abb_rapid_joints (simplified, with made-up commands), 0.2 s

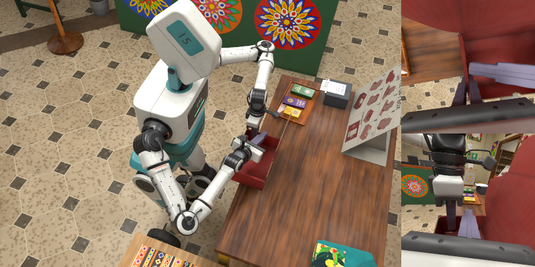R joints 49 36 -73 120 -127 25 5, 400 117 941, 25 92 -30, 96 -26 -1, 0. L joints 81 43 -84 126 -97 93 80, 356 141 877, 4 0 -100, -4 -100 0, 9. Torso joints 329. Base. Camera 544 -918 2233, -25 57 -78, 93 37 -2
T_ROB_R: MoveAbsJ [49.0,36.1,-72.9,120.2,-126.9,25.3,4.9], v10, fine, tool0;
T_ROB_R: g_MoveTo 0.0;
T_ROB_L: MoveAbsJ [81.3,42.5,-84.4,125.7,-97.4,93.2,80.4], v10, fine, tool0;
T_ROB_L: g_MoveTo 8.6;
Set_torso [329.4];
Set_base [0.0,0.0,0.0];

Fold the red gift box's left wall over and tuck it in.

T_ROB_R: MoveAbsJ [47.7,34.1,-73.2,118.4,-128.6,25.0,4.4], v80, fine, tool0;
T_ROB_R: g_MoveTo 2.8;
T_ROB_L: MoveAbsJ [80.8,42.5,-84.8,125.5,-98.1,92.8,80.3], v20, fine, tool0;
T_ROB_L: g_MoveTo 6.1;
